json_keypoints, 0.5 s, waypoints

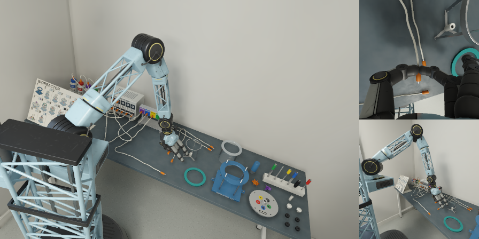R 502 -410 871, 8 -24 -97, -42 -89 18, 0, tips 0 -13 158, 30 109 169, 0 8 160, -30 112 167. Base. Camera -588 -432 2015, 78 1 -62, 15 -97 17
{"arm": {"points": [492.7, -381.4, 987.5, 506.4, -401.0, 869.5, 498.1, -418.8, 873.2], "thumb": [0.0, -13.3, 157.7], "index": [30.3, 108.5, 168.9], "middle": [0.0, 7.9, 159.9], "ring": [-30.3, 112.4, 167.2]}, "base": [0.0, 0.0, 0.000]}

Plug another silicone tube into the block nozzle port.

{"arm": {"points": [506.1, -379.7, 1083.0, 515.0, -392.0, 963.5, 510.1, -411.1, 966.8], "thumb": [0.0, -3.6, 152.8], "index": [30.3, 107.2, 169.5], "middle": [0.0, -7.5, 150.5], "ring": [-30.3, 110.0, 168.5]}}
